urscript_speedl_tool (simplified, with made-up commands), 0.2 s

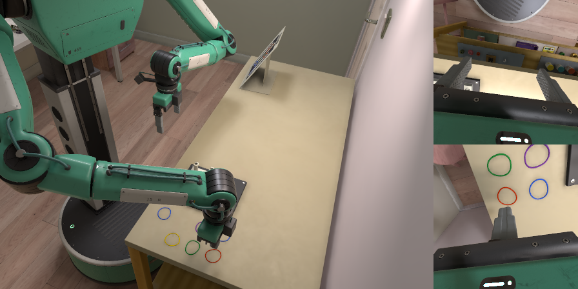R 30 756 448, 0 100 0, 42 0 91, 0. L -130 712 885, -1 100 -1, 37 1 93, 110. Base. Camera 1632, 3 68 73, 100 -5 0

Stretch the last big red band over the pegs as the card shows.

right: speedl(in_tool([-0.001, 0.001, 0.016, 0.00, 0.00, 0.00]), a=5)
right: rq_move(255)
left: speedl(in_tool([0.000, 0.000, 0.000, 0.00, 0.00, 0.00]), a=5)
left: rq_move(0)
set_base([0.000, 0.000, 0.00])
